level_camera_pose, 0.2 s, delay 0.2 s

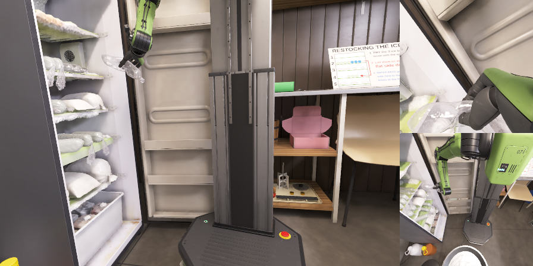R -362 -151 1066, -86 42 30, 32 -2 95, 2, tips 12 30 124, 21 44 123, 5 49 126, -13 60 121. Base. Camera 882, -1 19 98, 100 5 0
R410462517414542530532498595002t500500500i500500500m500500500r500500500 B500500500

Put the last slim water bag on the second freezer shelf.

R407460517414539532532495595000t505523492i498491496m499493496
